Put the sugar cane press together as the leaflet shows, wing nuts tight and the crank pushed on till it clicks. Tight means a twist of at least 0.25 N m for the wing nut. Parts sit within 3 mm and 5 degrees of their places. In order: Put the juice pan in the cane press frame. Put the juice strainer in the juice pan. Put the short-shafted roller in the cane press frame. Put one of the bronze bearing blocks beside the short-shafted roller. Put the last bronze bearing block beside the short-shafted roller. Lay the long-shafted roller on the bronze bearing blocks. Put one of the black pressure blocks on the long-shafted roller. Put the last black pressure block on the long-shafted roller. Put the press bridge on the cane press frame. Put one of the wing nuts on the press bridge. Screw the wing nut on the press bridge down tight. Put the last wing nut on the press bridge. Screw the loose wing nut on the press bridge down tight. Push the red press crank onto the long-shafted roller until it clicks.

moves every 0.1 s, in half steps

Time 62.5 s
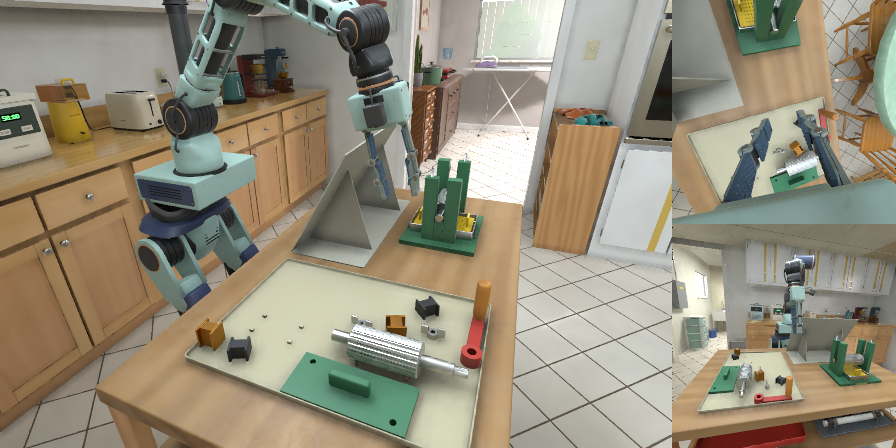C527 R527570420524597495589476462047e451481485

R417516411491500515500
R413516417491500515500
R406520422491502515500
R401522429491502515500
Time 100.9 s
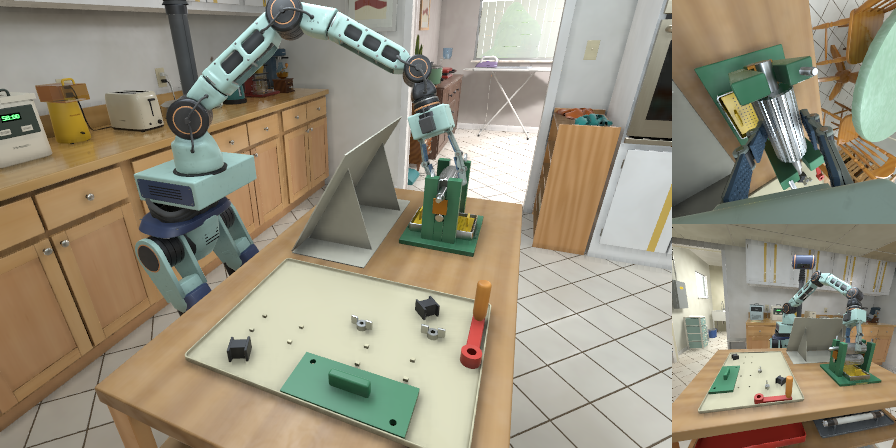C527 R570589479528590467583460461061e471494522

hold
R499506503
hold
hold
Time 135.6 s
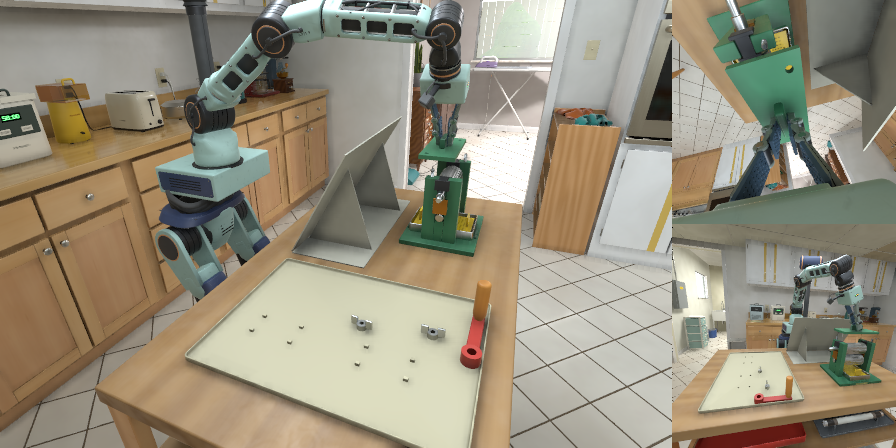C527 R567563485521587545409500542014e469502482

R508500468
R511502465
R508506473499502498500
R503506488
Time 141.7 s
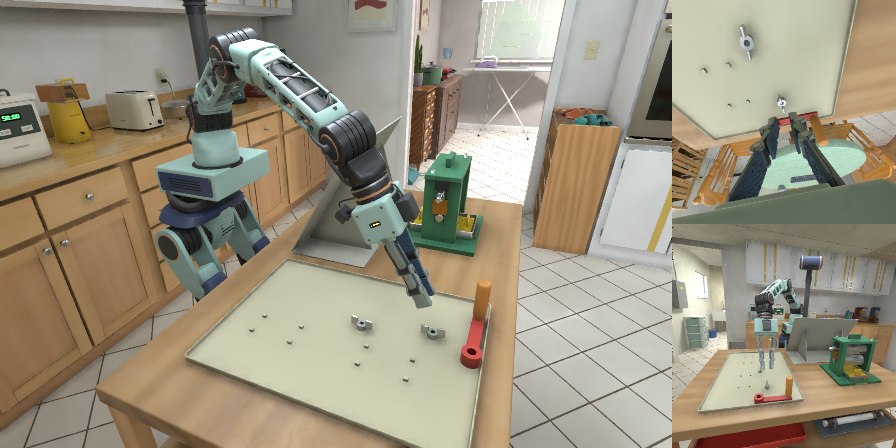C527 R533601380543588482538500593021e451513459

hold
hold
R502512499
R502526499
R504544498
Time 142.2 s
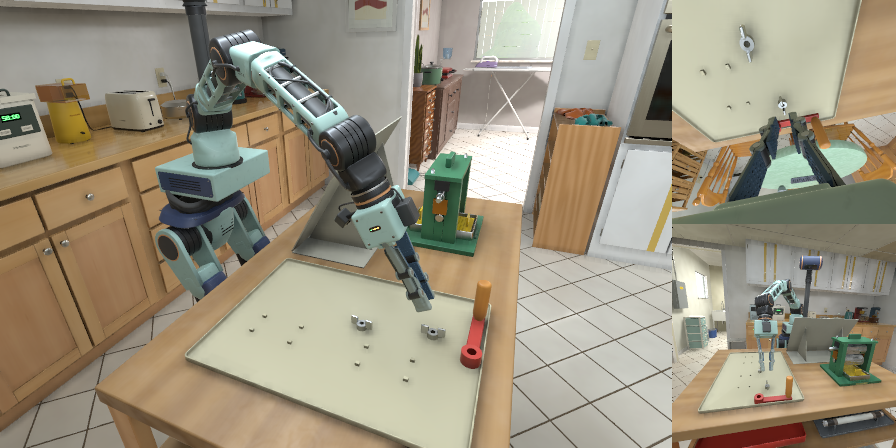C527 R533604380543588482538500593021e452514458

R506554498
R506550498500498500500
R504538498
R503526497
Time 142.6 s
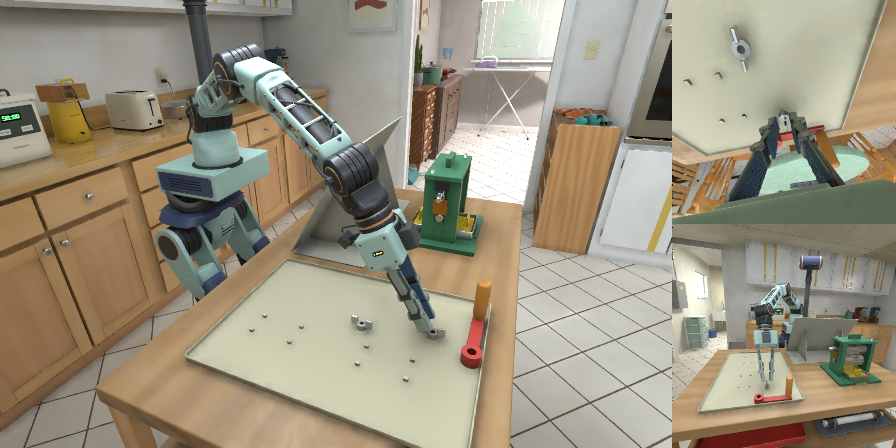C527 R534613379543588483537500593021e453521456

R504520498
R502512499
R500504500
hold
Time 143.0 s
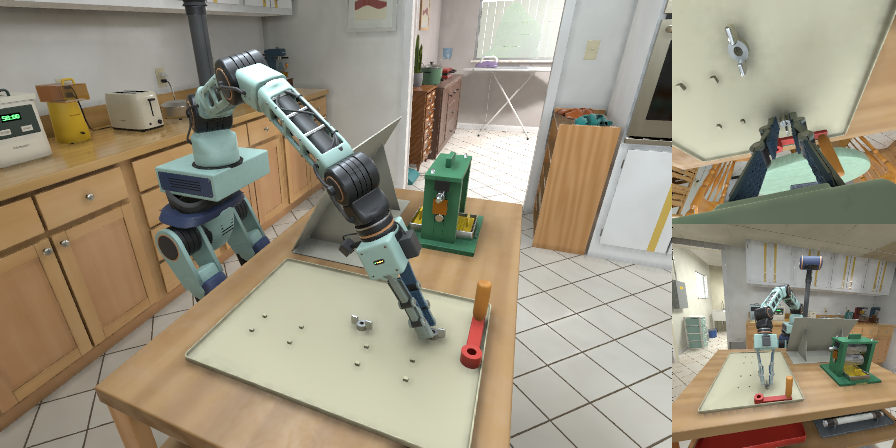C527 R535617379544588482537500593021e454523455

R500500500500500500479
hold
hold
hold
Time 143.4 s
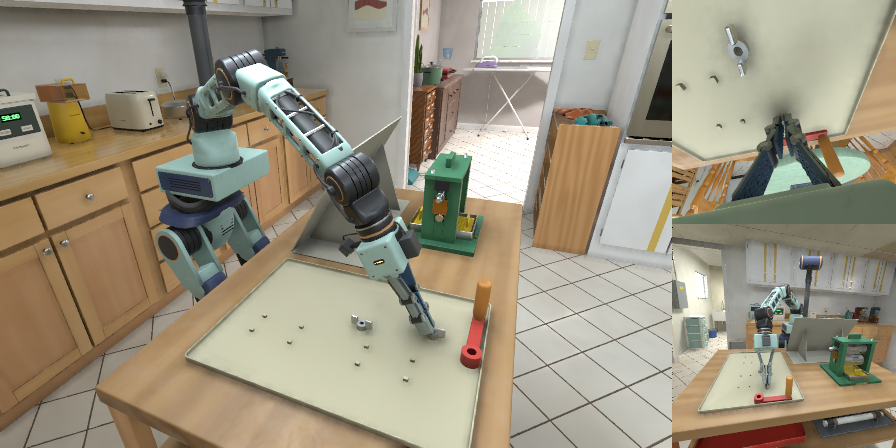C527 R535617379544588482537500593004e454523455

hold
hold
hold
hold
R500488500
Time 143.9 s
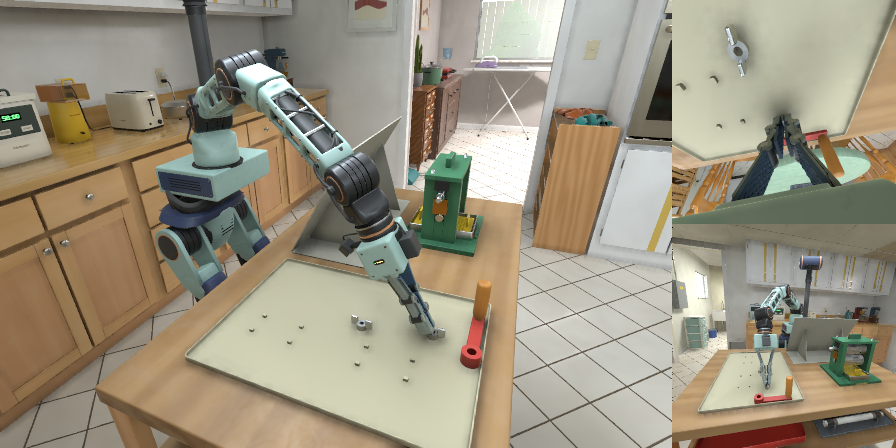C527 R535617379543588483537500593004e454523455

R500474500
R500460500
R501450502
R503430512500498500500
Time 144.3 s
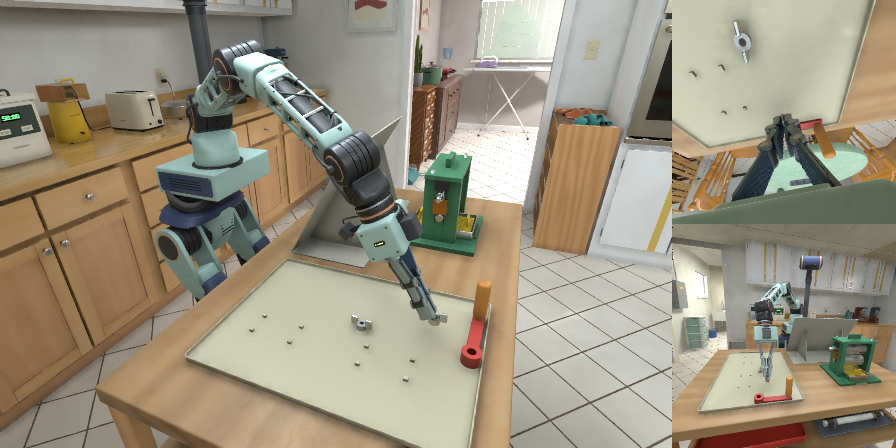C527 R535609379544588482537500593004e453518457

R505414528500494500500
R510406550501490502500
R514412570501486502500
R519422585503484501500
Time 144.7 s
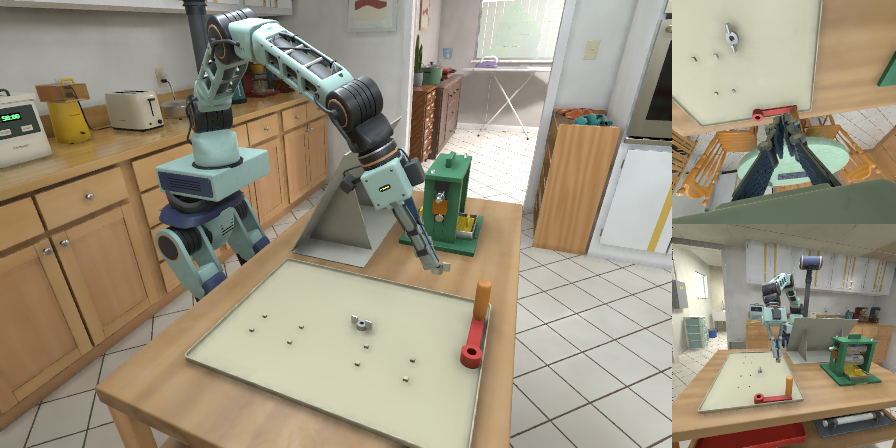C527 R538588392545588486529501596004e451504464

R520430594503482501500
R522440599501480502500
R524448603501480502500
R523452605503480501500
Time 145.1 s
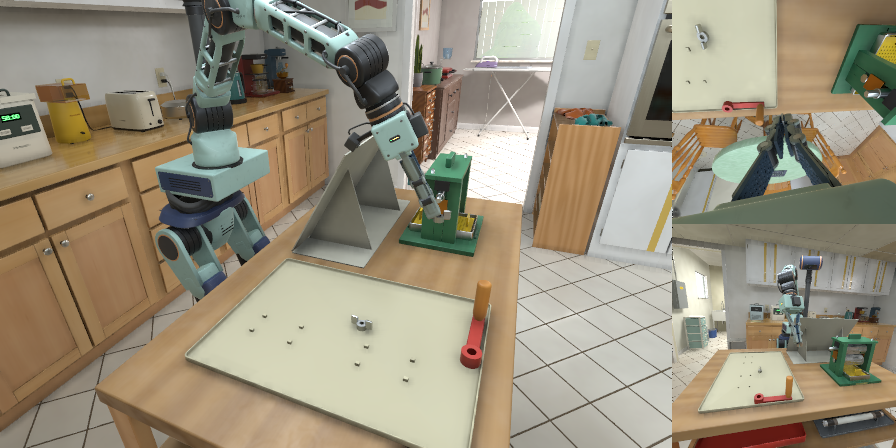C527 R542575414545589492515501599004e448491474

R523456605503480501500
R524460609502480499500
R524466609502482499500
R526468613502482499500
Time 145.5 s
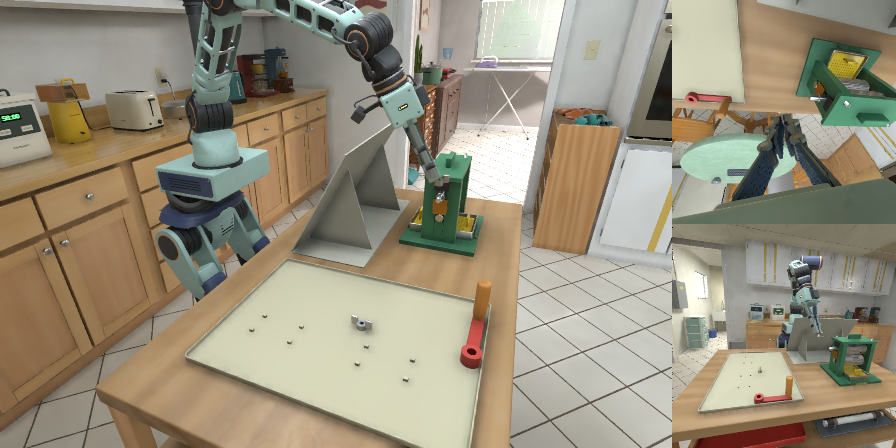C527 R547567435547588498503501600004e445482484

R525474611502482499500
R521482602502486499500
R518490588500492500500
R514502564
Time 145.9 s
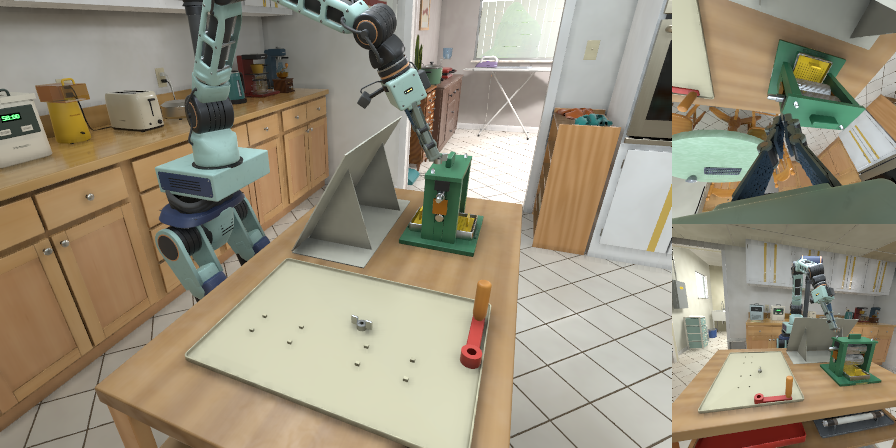C527 R552563459547588503493501600004e444476493

R509512537
R504514516
R502510506502498499500
hold
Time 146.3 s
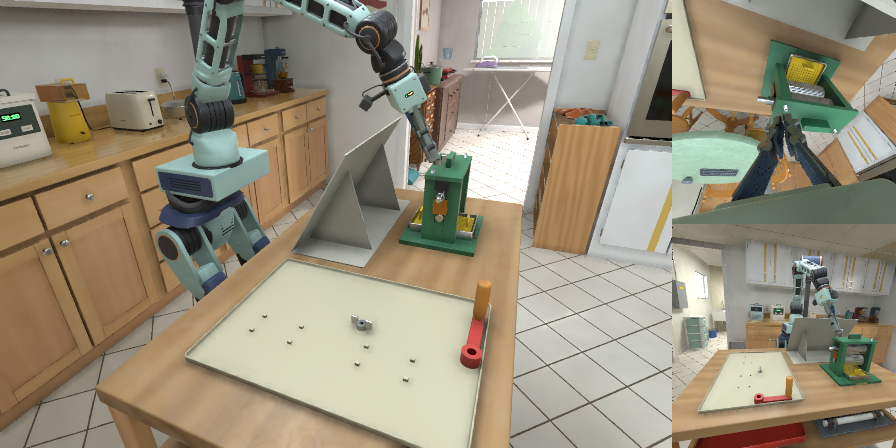C527 R553565462547588504492500600004e445476495

R499500498
hold
hold
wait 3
R498500501
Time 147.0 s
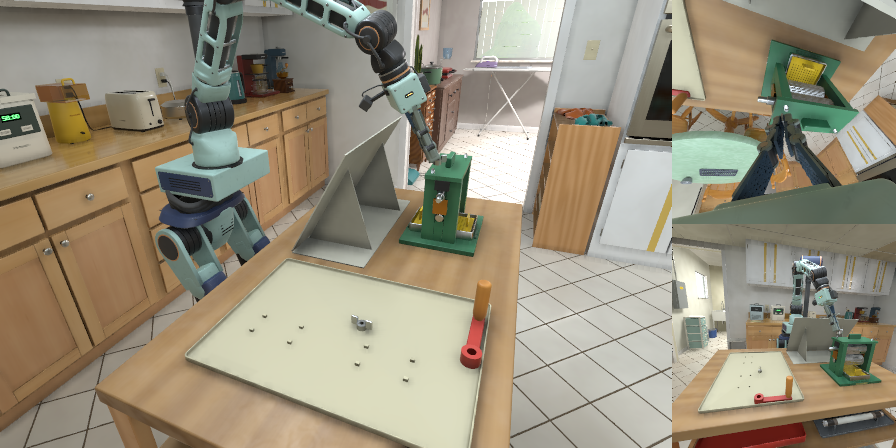C527 R553565462547588504492500600004e445476495

R495502504
R494504507
R494504507
R493506505
